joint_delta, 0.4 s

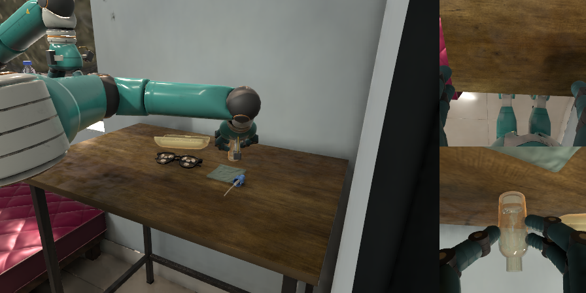R joints 128 -9 106 108 144 96 -7, 666 -258 50, 68 36 -64, -46 89 0, 27, tips 0 -22 145, 12 21 146, -12 21 146. L joints 121 54 -49 113 -73 113 0, 431 85 160, 0 0 -100, 0 -100 0, 126, tips 0 75 145, 12 -74 147, -12 -74 147. Torso joints 275. Camera -61 -568 323, 85 41 -34, 45 -89 3

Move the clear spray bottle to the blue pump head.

R500501503498499497498485t500509497i500494498m500493498 L501500500499500500500500
